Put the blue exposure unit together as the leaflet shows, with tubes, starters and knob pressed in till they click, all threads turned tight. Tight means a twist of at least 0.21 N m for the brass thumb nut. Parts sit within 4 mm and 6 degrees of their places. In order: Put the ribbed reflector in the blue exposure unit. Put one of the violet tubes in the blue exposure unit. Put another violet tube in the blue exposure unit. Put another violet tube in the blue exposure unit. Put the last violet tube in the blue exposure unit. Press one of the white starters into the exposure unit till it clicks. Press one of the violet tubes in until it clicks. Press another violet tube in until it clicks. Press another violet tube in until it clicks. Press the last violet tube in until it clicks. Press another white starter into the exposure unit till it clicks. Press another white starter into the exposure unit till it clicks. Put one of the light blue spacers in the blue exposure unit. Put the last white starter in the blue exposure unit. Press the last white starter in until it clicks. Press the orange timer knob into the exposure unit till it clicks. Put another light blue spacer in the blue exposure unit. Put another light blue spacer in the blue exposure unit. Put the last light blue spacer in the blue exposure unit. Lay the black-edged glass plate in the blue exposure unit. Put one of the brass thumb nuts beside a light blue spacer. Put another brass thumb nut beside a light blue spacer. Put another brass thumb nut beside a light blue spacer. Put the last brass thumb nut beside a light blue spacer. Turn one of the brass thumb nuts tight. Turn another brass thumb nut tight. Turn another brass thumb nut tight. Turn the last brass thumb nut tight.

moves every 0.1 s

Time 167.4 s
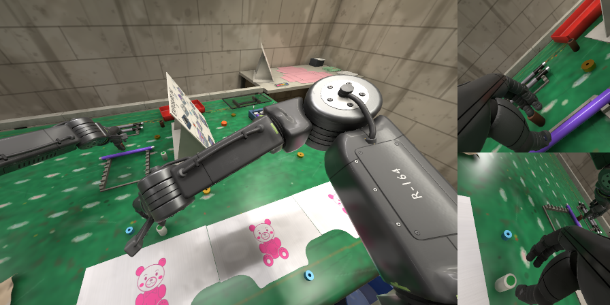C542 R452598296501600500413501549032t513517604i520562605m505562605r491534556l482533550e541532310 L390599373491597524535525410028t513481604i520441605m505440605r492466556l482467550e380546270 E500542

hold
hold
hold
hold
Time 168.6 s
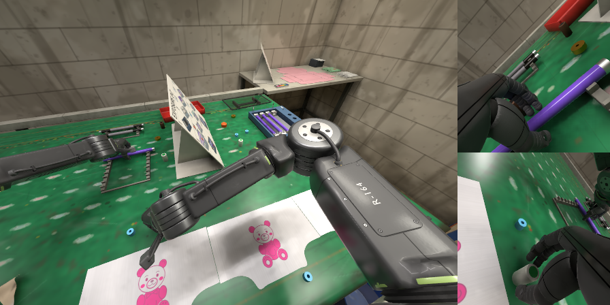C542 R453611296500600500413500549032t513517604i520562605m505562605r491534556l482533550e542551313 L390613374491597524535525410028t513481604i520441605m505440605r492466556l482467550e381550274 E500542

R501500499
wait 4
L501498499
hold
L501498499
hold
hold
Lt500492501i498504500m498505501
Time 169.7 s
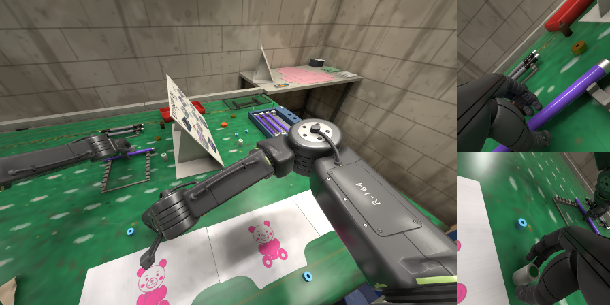C542 R452611296499600500413500549032t513517604i520562605m505562605r491534556l482533550e542551313 L390613374491597524535525410028t513481604i520441605m505440605r492466556l482467550e381550274 E500542

Lt501487499i498509498m498509497
Lt501486498i499509498m499509497
Lt502484496i500509497m500509496
Lt502482495i500509497m501508496
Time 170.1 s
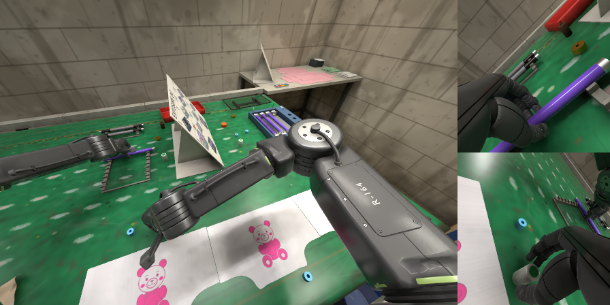C542 R452611296499600500413500549032t513517604i520562605m505562605r491534556l482533550e542551313 L390613374491597524535525410011t514472604i519448604m503448603r492466556l482467550e381550274 E500542

Lt502482494m500508496
Lt501481493
Lt501480493
hold
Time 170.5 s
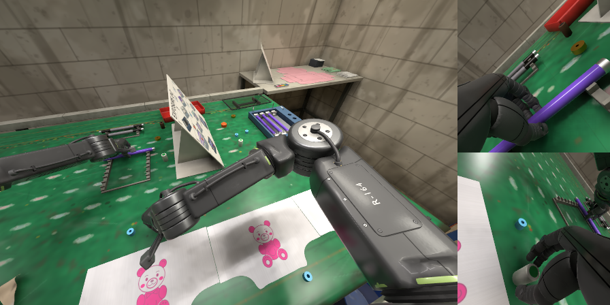C542 R452611296499600500413500549032t513517604i520562605m505562605r491534556l482533550e542551313 L390613374491597524535525410010t513471605i519449604m503448602r492466556l482467550e381550274 E500542

hold
Rt500506500i500496500m500495500
hold
Ri500496500m500495500
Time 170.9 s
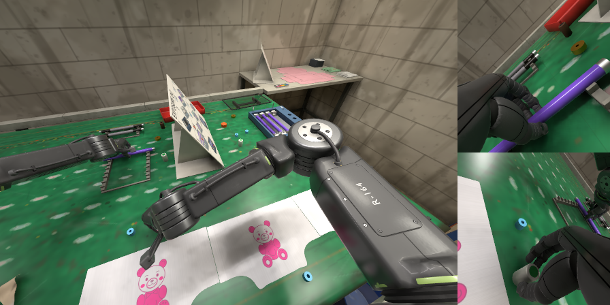C542 R452611296499600500413500549024t513522604i520559605m505558605r491534556l482533550e542551313 L390613374491597524535525410010t513471605i519449604m503448602r492466556l482467550e381550274 E500542

Rt500504500i500496500m500495500
Rt500504500i500496500m500495500
Ri500496500m500495500
Rt500504500i500495500m500495500
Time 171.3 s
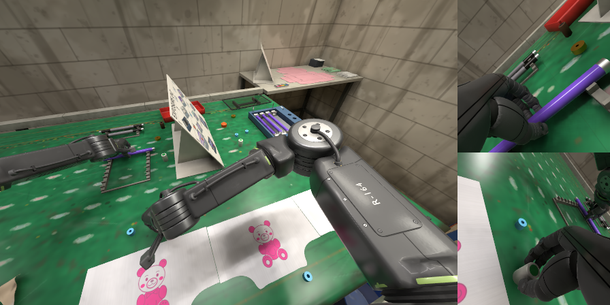C542 R452611296499600500413500549017t513524605i520555605m505554606r491534556l482533550e542551313 L390613374491597524535525410010t513471605i519449604m503448602r492466556l482467550e381550274 E500542

Rt500499500i500495500m500500499
Rt500501499i500499500m500499499
Rt501510497i499497499m500495498r500500499
Rt502519494i499494498m499491497r500500497l500500498
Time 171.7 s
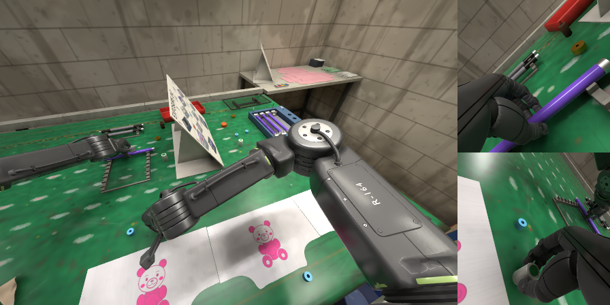C542 R452611296499600500413500549015t513525604i520553605m506552605r492534555l482533550e542551313 L390613374491597524535525410010t513471605i519449604m503448602r492466556l482467550e381550274 E500542

Rm499492497
R501498499t501516495l501500498 L501497499
R501495499i499493497m500492497r500500498l501501498e501504500 L501495499
R502486499r500500498e502500500 L501488499
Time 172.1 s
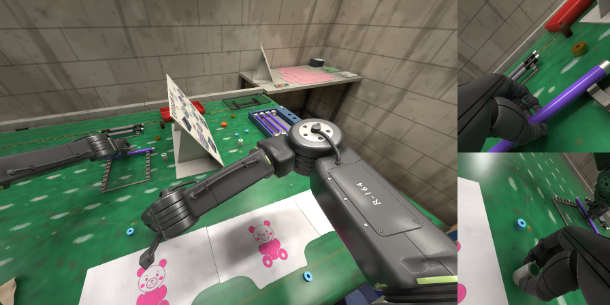C542 R453610296500600500413500549013t513526604i520553605m505552605r492534552l483533547e542551313 L390612374491597524535525410010t513471605i519449604m503448602r492466556l482467550e381550274 E500542

R503474500r500500498l500500498 L501478499
R511462504500501500500 L501467499
R525457511500502500500t501515495i498493498r500500498l500500498 L502459498
R540458518500504500500 L502456498
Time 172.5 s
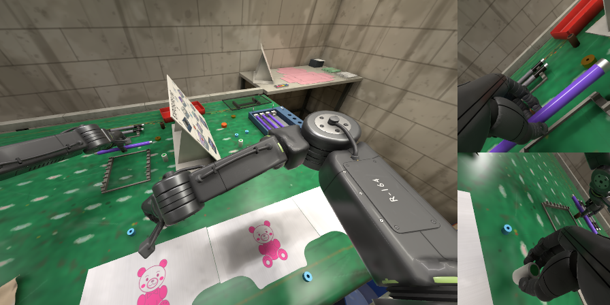C542 R457599298499600500414500550014t513526604i520553605m505552605r492533550l482533545e547547313 L390602374491597524535525410010t513471605i519448604m503448602r492466556l482467550e380548272 E500542

R553465524500506499500t501517494i498492498m500491496r500500498l500501498 L502458499
R562471528500507499500t501519493i499491497m500490495r500501498 L501469499
R566475530500507499500t501521492i499490497m500489495e570486485 L501481499
R562478528500507499500m499489495l500501499 Le501496500
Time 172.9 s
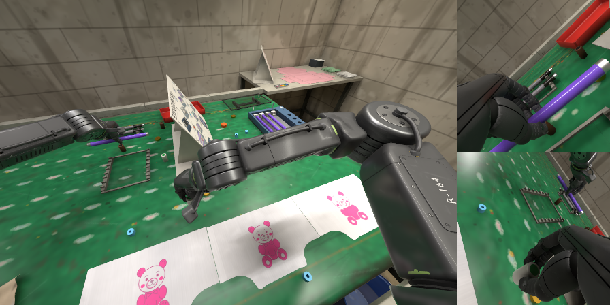C542 R474590307500600500417500556013t513526604i520553605m506552605r492534548l482534544e568541311 L390593374491597524536525410010t513471605i519448604m503448602r492466556l482467550e379545271 E500542

R553481523500506499500r500501499 L501497499
R538487516
R521493509
R509497503500501500500
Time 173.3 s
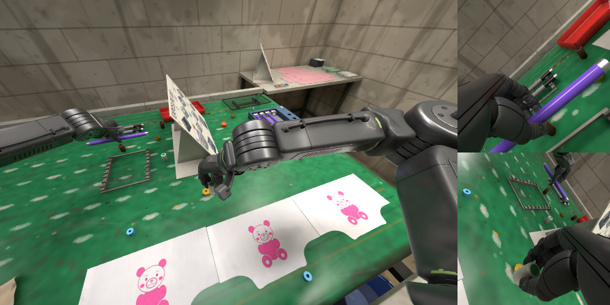C542 R488584313500600500420500560013t513527604i521553605m505552605r492535548l482535543e583539306 L390592374491597524535525410010t513471605i519448604m503448602r492466556l482467550e379544271 E500542

R503499501500501500500
Rr500501499
Rt501514496i498493498m500492497
hold
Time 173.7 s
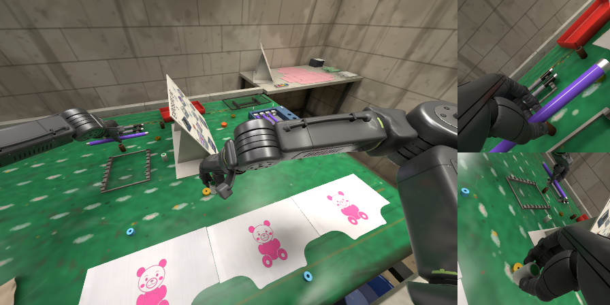C542 R489584314500600500421500561013t513526604i520553605m505552605r492536547l482535543e584539306 L390592374491597524535525410010t513471605i519448604m503448602r492466556l482467550e379544271 E500542

B498499501
Rm500492496 B496498504
B493496507
B489494509
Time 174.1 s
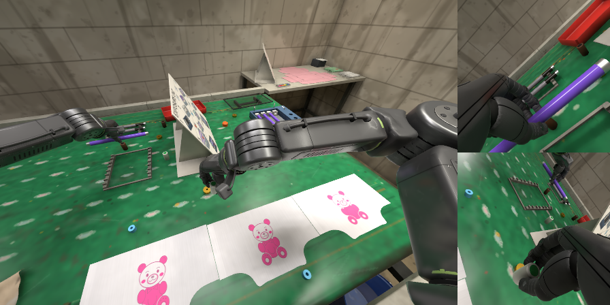C542 R489584313500600500421500561014t513526605i520553605m505552605r492536547l482535543e584539306 L390592374491597523535525410010t513471605i519448604m503448602r492466556l482467550e379544271 E500542

R501499498 B486492512
B484490515
B481489518
B477487520
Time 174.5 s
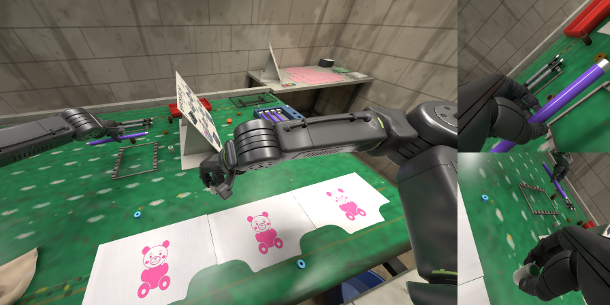C542 R489584313500600500421500561014t513526605i520553605m505552605r492536547l482535543e583539306 L390592374491597523535525410010t513471605i519448604m503448602r492466556l482467550e379544272 E500542

B475485522
B472484525
B470482528
B467480530
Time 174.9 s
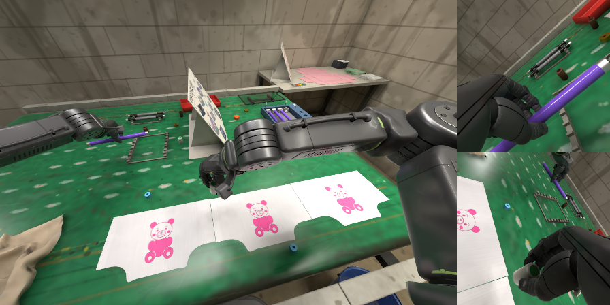C542 R489584314500600500421500561014t513526605i520553605m505552605r492536547l482535543e584539306 L390592374491597524535525410010t513471605i519448604m503448602r492466556l482467550e379544273 E500542

B464479532
B462477535
B460476537
B457474539
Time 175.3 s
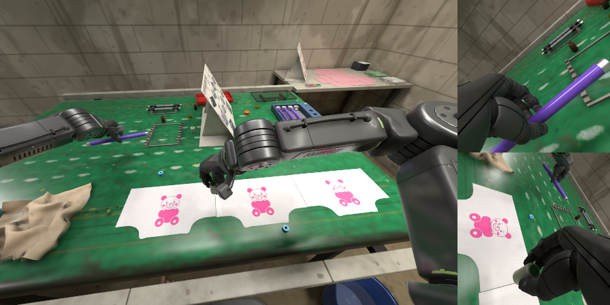C542 R489584314500600500421500561014t513526605i520553605m505552605r492536547l482535543e584539307 L390592374491597524535525410010t513471605i519448604m503448602r492466556l482467550e379544274 E500542

B455473541
B453471543
B451470545
B449469546
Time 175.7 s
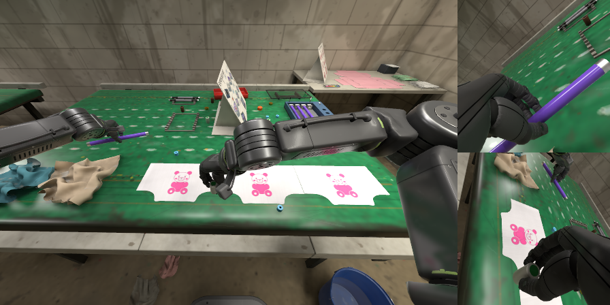C542 R489584314500600500421500561014t513526605i520553605m505552605r492536547l482535543e584539307 L390592374491597524535525410010t513471605i519448604m503448602r492466556l482467550e379544275 E500542

B448468548
B446466550
B444465551
B443465552
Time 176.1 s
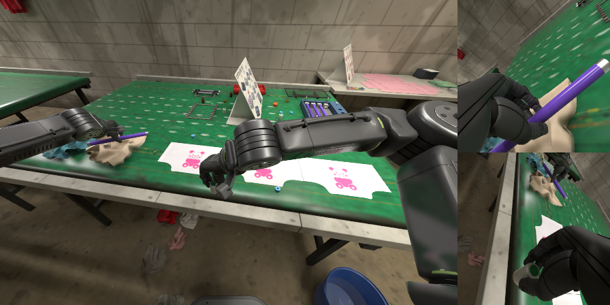C542 R489584314500600500421500561014t513526605i520553605m505552605r492536547l482535543e584539307 L390592374491597524535525410010t513471605i519448604m503448602r492466556l482467550e379544276 E500542

B442464554
B440463555
B439462556
B439461556
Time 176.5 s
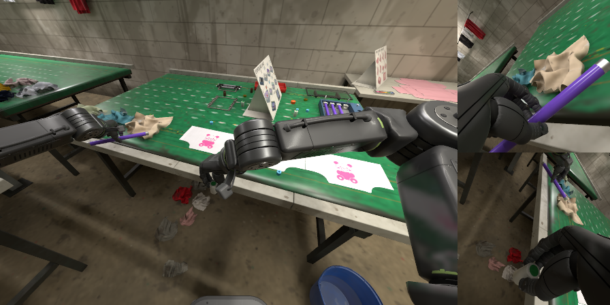C542 R489584314500600500421500561014t513526605i520553605m505552605r492536547l482535543e584539307 L390592374491597524535525410010t513471605i519448604m503448602r492466556l482467550e379544277 E500542

B438461557
B437461558
B437460559
B436459559
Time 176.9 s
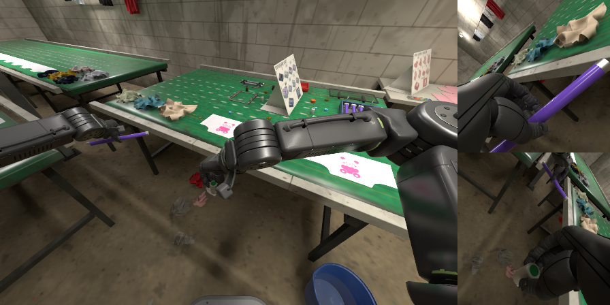C542 R489584314500600500421500561014t513526605i520553605m505552605r492536547l482535543e584539308 L390592374491597524535525410010t513471605i519448604m503448602r492466556l482467550e379544277 E500542

B436460559
B436460559
B436460559
B436460559
